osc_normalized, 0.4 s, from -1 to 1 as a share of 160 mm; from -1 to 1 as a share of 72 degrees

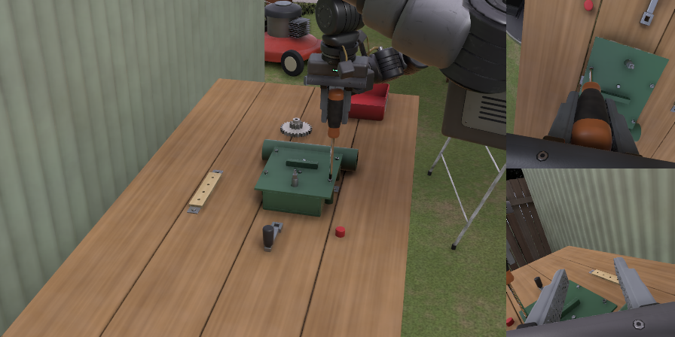R 499 -125 192, 40 92 0, 92 -40 0, 54. L 381 28 201, 2 -2 -100, 93 37 1, 29. Base. Camera -101 1060 721, 48 -73 -49, -84 -54 -1

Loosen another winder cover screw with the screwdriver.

[0.000, 0.000, 0.000, 0.000, 0.000, 0.000, 0.01, -0.004, -0.003, 0.028, 0.002, 0.001, -0.533, 0.99, 0.000, 0.000, 0.000]
